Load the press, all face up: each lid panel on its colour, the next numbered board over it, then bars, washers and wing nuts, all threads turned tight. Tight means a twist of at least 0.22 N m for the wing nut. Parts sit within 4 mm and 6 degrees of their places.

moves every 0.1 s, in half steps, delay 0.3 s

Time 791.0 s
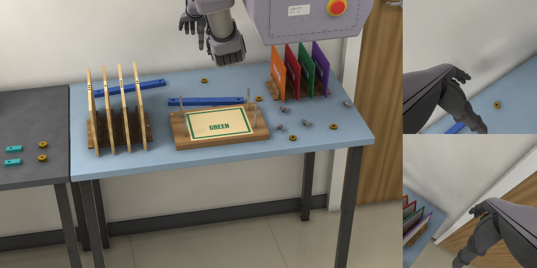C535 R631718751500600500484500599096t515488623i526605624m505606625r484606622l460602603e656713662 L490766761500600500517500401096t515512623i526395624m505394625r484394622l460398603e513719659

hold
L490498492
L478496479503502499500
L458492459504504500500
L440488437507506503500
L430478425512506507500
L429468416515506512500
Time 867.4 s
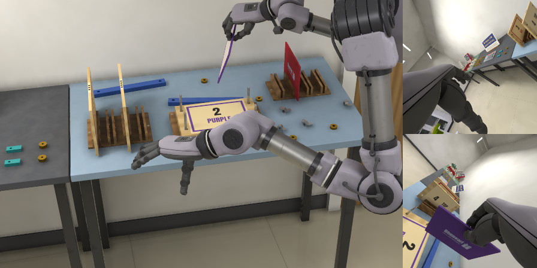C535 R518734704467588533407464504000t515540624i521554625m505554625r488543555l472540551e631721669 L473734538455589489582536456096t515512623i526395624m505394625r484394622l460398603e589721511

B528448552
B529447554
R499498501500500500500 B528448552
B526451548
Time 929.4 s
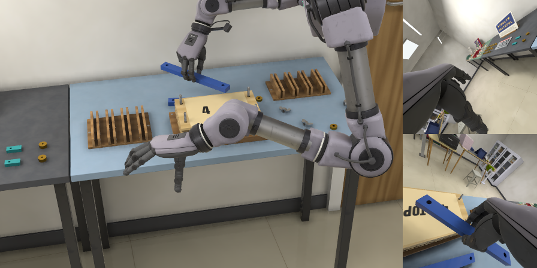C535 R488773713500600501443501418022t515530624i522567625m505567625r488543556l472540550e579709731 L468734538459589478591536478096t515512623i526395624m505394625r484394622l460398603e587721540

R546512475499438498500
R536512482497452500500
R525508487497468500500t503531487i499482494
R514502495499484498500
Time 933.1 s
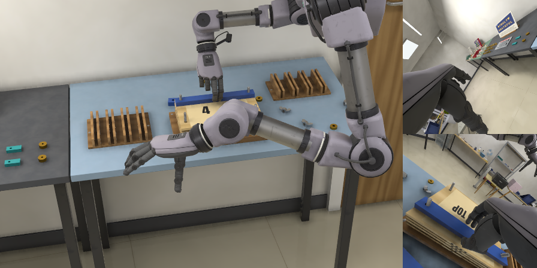C535 R504785705501600498517498402035t515523624i523573626m505573626r488542557l472539552e573718718 L468734538459589478591536478096t515512623i526395624m505394625r484394622l460398603e587721539

Rr500499504l500499504
R500500500r500499503
hold
hold
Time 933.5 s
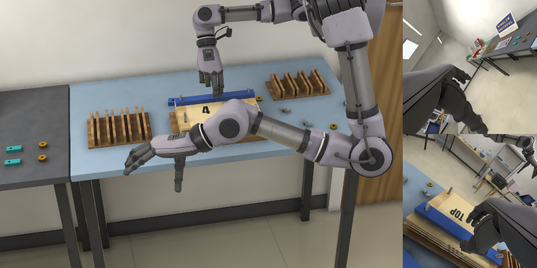C535 R504781705501600498517498402040t515519624i523575626m505575626r489541564l473538558e574716721 L468734538459589478591536478096t515512623i526395624m505394625r484394622l460398603e587721539

hold
hold
R498500501
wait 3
R490490507i500501500m500501500
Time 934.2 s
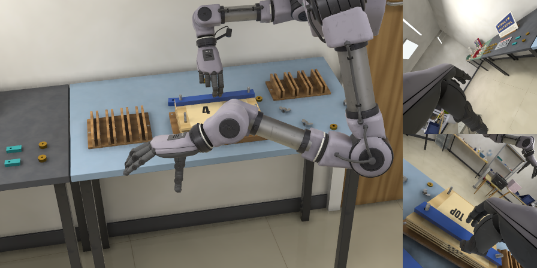C535 R504781705501600498517498402040t515519624i523575626m505575626r489540566l473538559e574716721 L468734538459589478591536478096t515512623i526395624m505394625r484394622l460398603e587721539

R481480518502500499500
R470482541506502498500
R463496561509506496500
R460522575510508497500
R467546581512512499500
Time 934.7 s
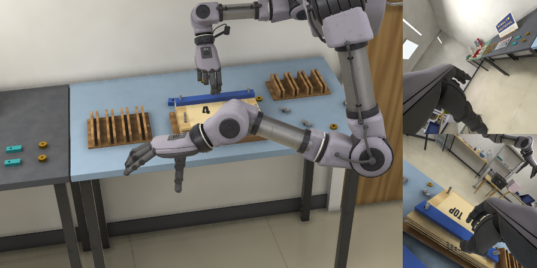C535 R502779707501600498517498402041t515519624i523575626m505575626r489540566l473538559e572715723 L468734538459589478591536478096t515512623i526395624m505394625r484394622l460398603e587721539

R485562568506516501500
R499566550498518504500
R506558525494516505500
R508540504494510505500
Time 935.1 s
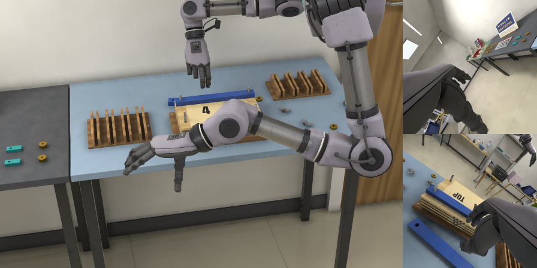C535 R494784722503600505511505401041t515519624i523575626m505576626r489540566l473538559e561714725 L468734538459589478590536478096t515512623i526395624m505394625r484394622l460398603e587721539

R505522496495506504500
hold
hold
hold
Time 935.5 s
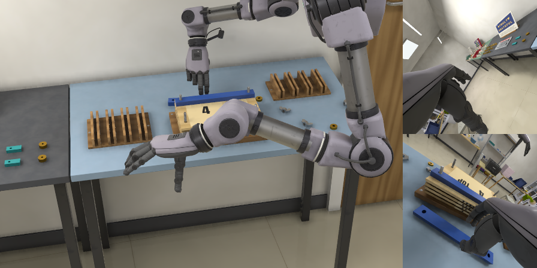C535 R495795729501600501500501400041t515519624i523575626m505576626r489540566l473538559e557714724 L468734538459589478591536478096t515512623i526395624m505394625r484394622l460398603e587721539

R502508499
R503520500
R504532499
R502538499t500501501i500498500m500498500
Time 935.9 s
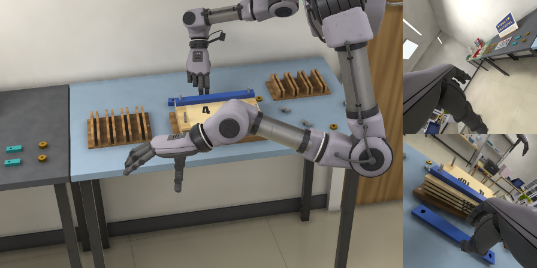C535 R495796729501600500498500400041t515519624i523575626m505576626r489540566l473538559e558714724 L468734538459589478591536478096t515512623i526395624m505394625r484394622l460398603e587721539

R502536499501500502500t500504501i499494500m500494500
R500528500t500505500
R501520502t500506500i499494500m500494500
R500510500t500506500i499494500m500494500
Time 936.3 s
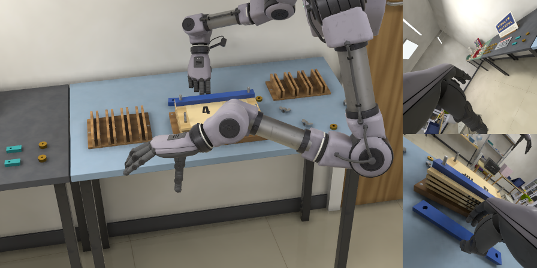C535 R496803728501600500498500400041t515519624i523575626m505575626r489540566l473538559e554715721 L468734538459589478591536478096t515512623i526395624m505394625r484394622l460398603e587721540

R500504500t500505500i499494500m500494500
Rt500505500i499494500m500494500
Rt501508498i500496499m500497498
Rt502521494i499490497m500491496r500500497l500500498
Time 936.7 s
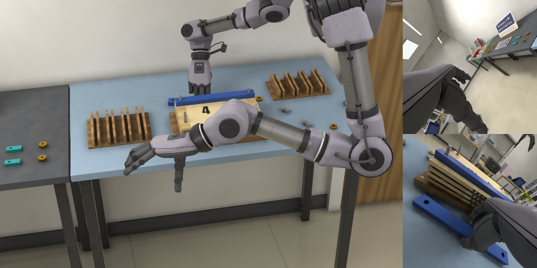C535 R496807728500600501498500400027t515525625i522568626m505568626r489540566l473538559e550715719 L468734538459589478591536478096t515512623i526395624m505394625r484394622l460398603e587721540

Rt503532487i499485494m500486493
Rt504534486i499483494m500484493r500500497l500500497
R500496500t504534486i498481493m500482492r500500497
R500492500r500500497l500500498
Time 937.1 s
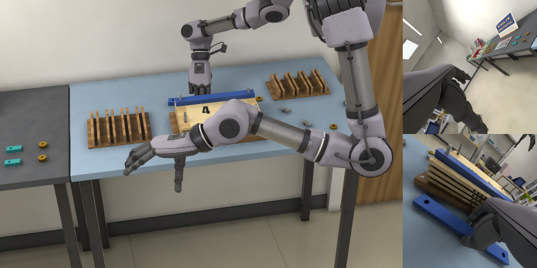C535 R496807728500600501498501400023t515528625i522565626m505566625r489540565l473538558e550715719 L468734538459589478591536478096t515512623i526395624m505394625r484394622l460398603e587721539

R500478500r500500497l500500498
R500466500r500500497l500500498
R500466500
R498472501r500501497l500501498
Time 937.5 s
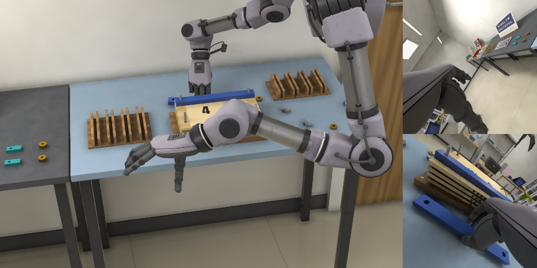C535 R496806728500600501498501400022t514528624i522565626m505565625r489540561l473538556e551715719 L468734538459589478591536478096t515512623i526395624m505394625r484394622l460398603e587721539

R498484501
hold
Rr500501499l500501498
hold
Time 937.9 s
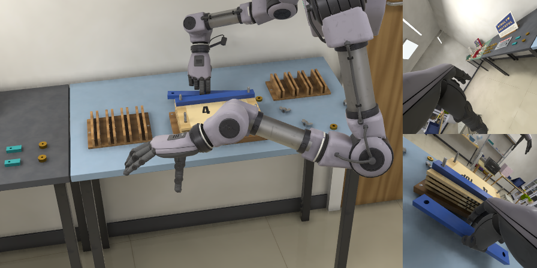C535 R496800728500600501498501400022t514528624i522565626m505565625r488541557l473538553e556715722 L468734538459589478591536478096t515512623i526395624m505394625r484394622l460398603e587721539

R497496500
R492482496
R483464490503500498500
R475442479508500494500
R472422461511500495500
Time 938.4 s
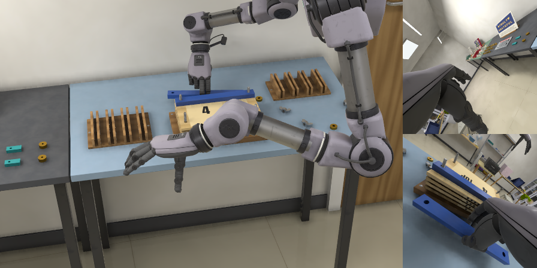C535 R496800728500600501498501400022t514528624i522565626m505565625r488542556l472539551e557714723 L468734538459589478591536478096t515512623i526395624m505394625r484394622l460398603e587721539

R482422441513500498500
R498432425513500505500
R513448409507500510500
R525464401499498513500
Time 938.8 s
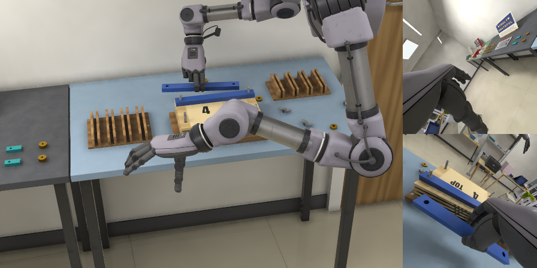C535 R491788723503600506499506400022t514528624i522565626m505565625r488542556l472539551e560715723 L468734538459589478591536478096t515512623i526395624m505394625r484394622l460398603e587721539

R533490405491490509500
R536508410485482503500
R536510430484478494500
R534498448485478489500
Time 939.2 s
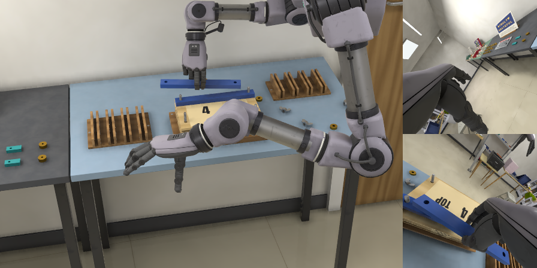C535 R493776705497599512498512401022t514528624i522565626m505565625r488542556l472539551e571718717 L468734538459589478591536478096t515512623i526395624m505394625r484394622l460398603e587721539

R533484454491484491500
R535476450
R531484453500498497500
R520496466
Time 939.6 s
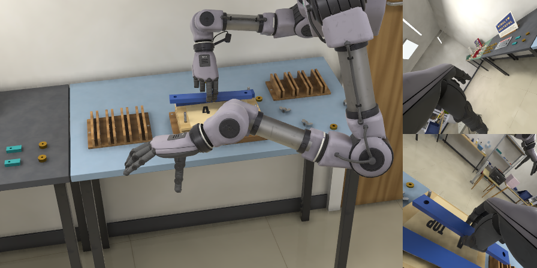C535 R501777689498600501513501401022t514528624i522565626m505565625r488542556l472539551e575723706 L468734538459589478591536478096t515512623i526395624m505394625r484394622l460398603e587721540

R507502483
hold
hold
Rt506534486m500483493r500501500l500501500
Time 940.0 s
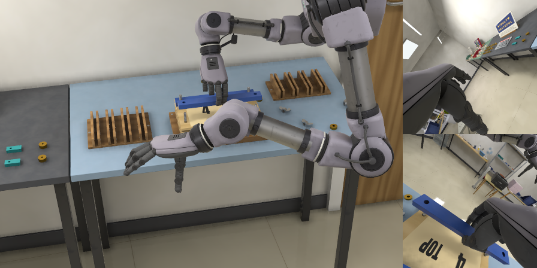C535 R507774679500600500517500401022t514528624i522565626m505565625r488542556l472539551e579725697 L468734537459589478591536478096t515512623i526395624m505394625r484394622l460398603e587721540

hold
R498504501
R498512501498500501500
R498516501497502500500
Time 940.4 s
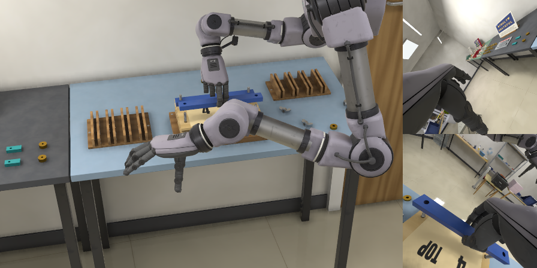C535 R508775678500600500517500401022t514528624i522565626m505565625r488542556l472540551e580725696 L468734538459589478591536478096t515512623i526395624m505394625r484394622l460398603e587721539

R500516500
R498514501
R500512500
R500508500
